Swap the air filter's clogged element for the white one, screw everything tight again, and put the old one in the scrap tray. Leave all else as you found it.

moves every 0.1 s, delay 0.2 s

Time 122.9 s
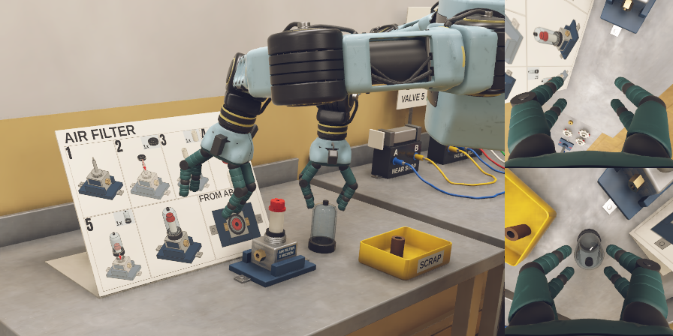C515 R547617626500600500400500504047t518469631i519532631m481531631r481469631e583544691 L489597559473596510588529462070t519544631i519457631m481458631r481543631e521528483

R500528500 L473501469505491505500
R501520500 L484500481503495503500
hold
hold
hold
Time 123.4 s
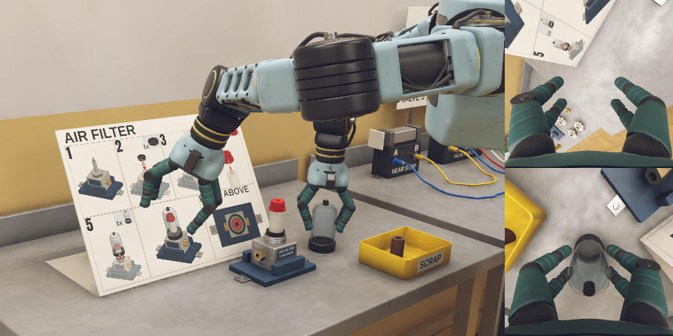C515 R547629625500600500400500504047t518469631i519532631m481531631r481469631e582549689 L476598545463592513590539480070t519544631i519457631m481458631r481543631e530530471

hold
hold
L501500500
L501500501
R500499501
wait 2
R501500500
hold
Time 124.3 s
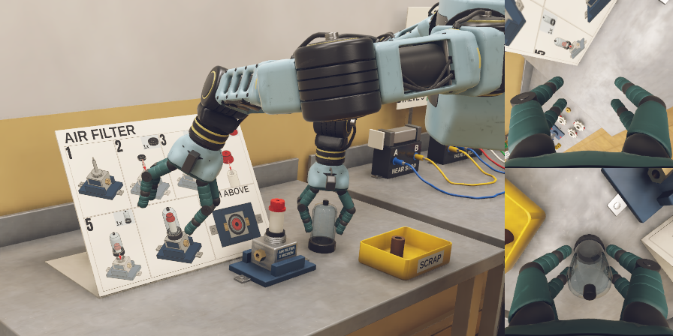C515 R547629626500600500400500504047t518469631i519532631m481531631r481469631e582549689 L475598545462592513590540481070t519544631i519457631m481458631r481543631e529530471

hold
R502500500t500511500i500488500m500489500r500511500
Rt500507499i500488498m500489498r500511498
R502500500500499500500t500503500i500496500m500496500r500503500
Rt500504499i500494499m500495499r500504499
R501499500500498500500t500517495i500477492m500478493r500522493
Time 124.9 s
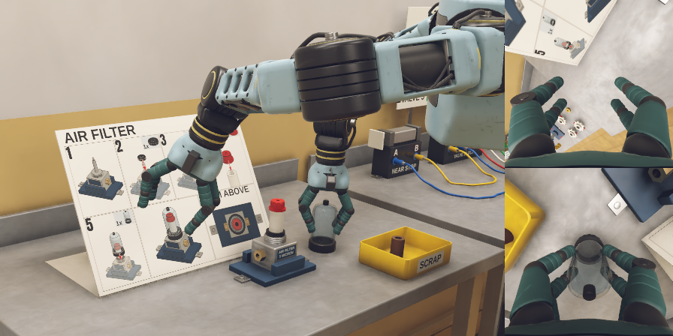C515 R548629626500600500400500504037t518473631i519526631m481525631r481475631e582549689 L475598545462592513590540481070t519544631i519457631m481458631r481543631e529530471

R501499500t500527489i500462481m500462482r500537482
Rt500531486i500456475m500457475r500542476
R501499500500499500500i500457475
Rt500528487
R501498500500499500500
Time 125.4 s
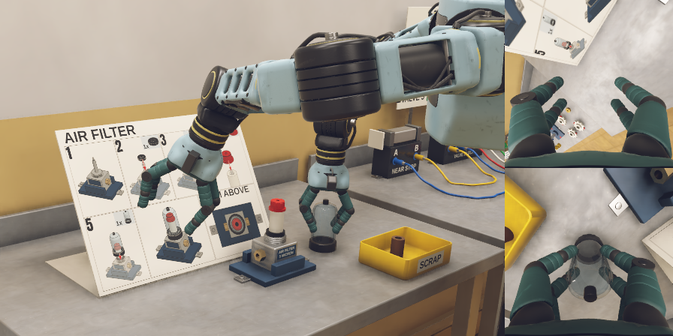C515 R548629626500600500400500502030t519478630i519524631m481523631r481478630e582549689 L475598545462592513590540481070t519544631i519457631m481458631r481543631e529530471

R501489500
R501477500
R500462499
R499451498500499500500
R495444492500495500500e490480502
R489441485501489500500
